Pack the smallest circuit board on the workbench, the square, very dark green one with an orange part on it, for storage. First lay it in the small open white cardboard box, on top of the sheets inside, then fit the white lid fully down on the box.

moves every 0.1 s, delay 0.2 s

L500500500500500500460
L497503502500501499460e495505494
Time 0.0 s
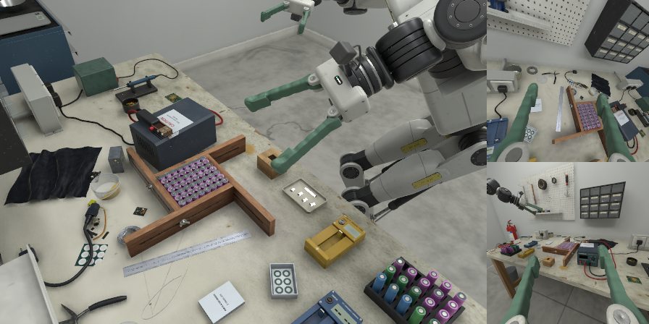C542 R530614549451507413413489548124e623635663 L505593371414550486472478594124e642536361

L491508504499502498460e486508489
L482515508498504497500
L473523512498505495500
L467528515498506494500
L464531517497507494460
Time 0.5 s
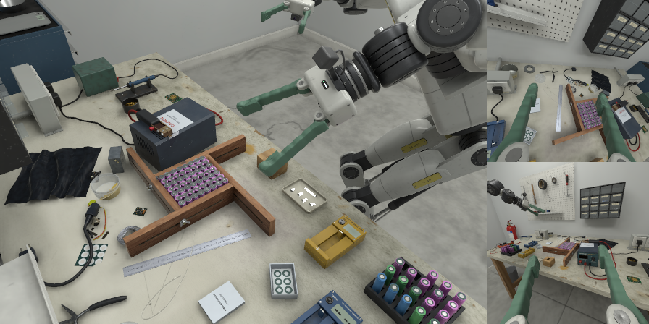C542 R531614549451507413413489548124e623635663 L500598374416553488475481595124e636538357

L464532517497508494460
L464532517498508494460
L468528515498507494460
L474523513498506495471
L478519511498505496500
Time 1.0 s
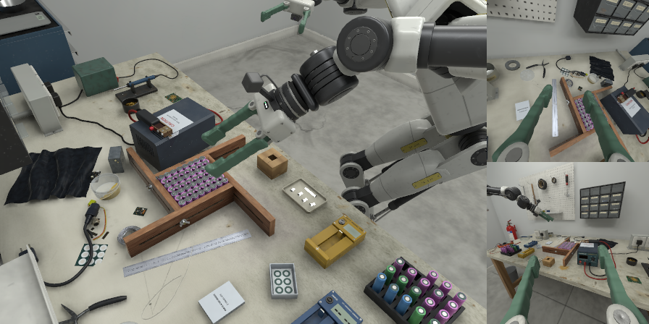C542 R530614549451507413413489548124e623635663 L479616384423563498488489599052e601548348

L480517510498505497500
L481516509499504497500e474519498
L483515508499503497500e477511501
L484514507499503497500e479500505
L483513508499504498500e479491509
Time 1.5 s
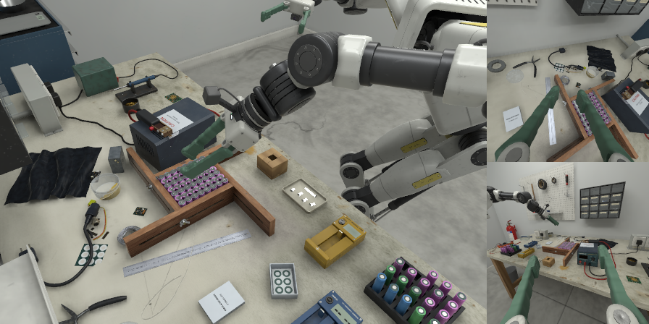C542 R530614549451507413413489548124e623634663 L469625389427568502495492600038e588556347

L482515509498504497500e475487512
L480518510498505496500e471487515
L478520510499505496500e470487517
L476521511499505496500
L473523513498506496500
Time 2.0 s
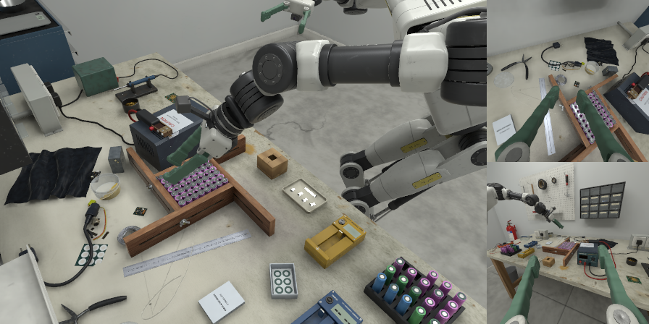C542 R530614549451507413413489548124e623634663 L459634393432573505502495600038e574551353

L470526514498507495500
L468529515498507494500
L467533516497507493500
L469537515497507492500
L473540514497506492500
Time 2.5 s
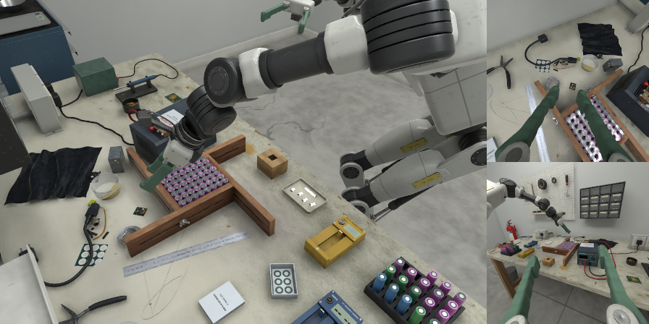C542 R530614549451507413413489548124e623634663 L441650402442581509515499599038e547548372

L478542511498505491500
L483541509498503490500e466529532
L488536507497502491500e474531525
L493530505498501493500e483528516
L497520502499500496500e489521510
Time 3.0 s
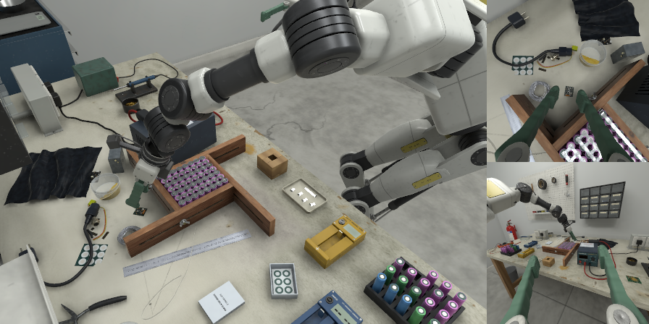C542 R530614549451507413413489548124e623635663 L430672408459591510523500597038e526561390

L498511500499500498500e495512504
L499504500e497504504
L500502501e499500502
Le500500500
hold
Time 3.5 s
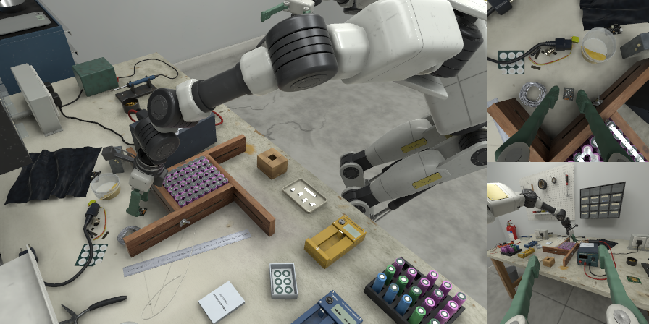C542 R530614549451507413413489548124e623634663 L429678409463593509523500597038e523568394

hold
hold
L502505499500500500478
L504510499
L504511499
L501508500
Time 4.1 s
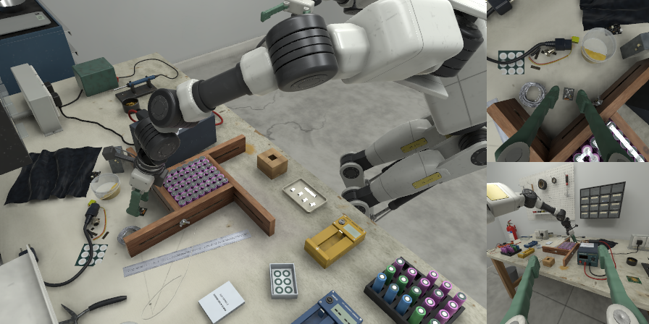C542 R530614549451507413413489548124e623634663 L429679409463593509523500597037e523568393

L500507500
L500506501
L500504500
hold
hold
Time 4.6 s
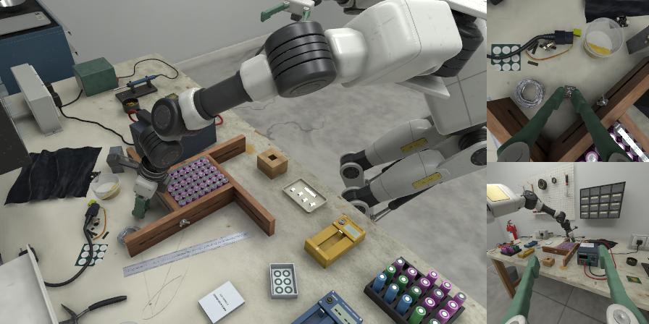C542 R530614549451507413413489548124e623634663 L430684409463593509523500597015e523570393

L500501500500500500493
hold
hold
hold
hold
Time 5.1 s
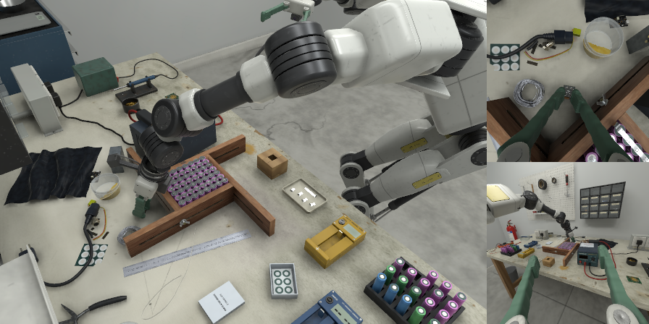C542 R530614549451507413413489548124e623634663 L430684409463593509523500597013e523571393

hold
L499500500
L500496500
L501491500
L501487500
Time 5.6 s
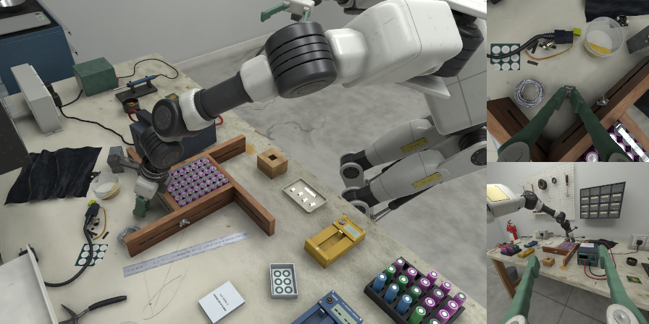C542 R530614549451507413413489548124e623634663 L430684409463593509523500597009e523570393

L502487500
L501489500
L501492499
L501496499500500499500
hold
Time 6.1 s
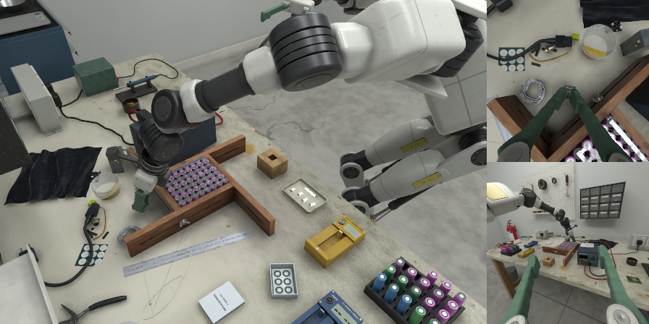C542 R530614549451507413413489548124e623634663 L431678409463592509523500597009e524566392

hold
hold
L501494500500497500500
L502486498500494500500
L504475497500490500500
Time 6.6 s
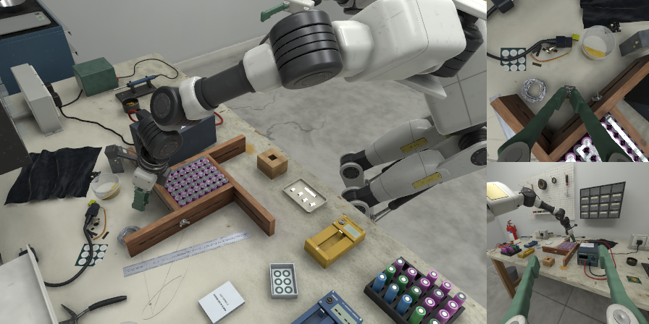C542 R530614549451507413413489548124e623634663 L431676409464593508522500598009e525565392

L506468495499486500500
L510467493499483500500
L515471490500482500500e512482491
L520478487500482500500e514486487
L525485484499481500500e514489486
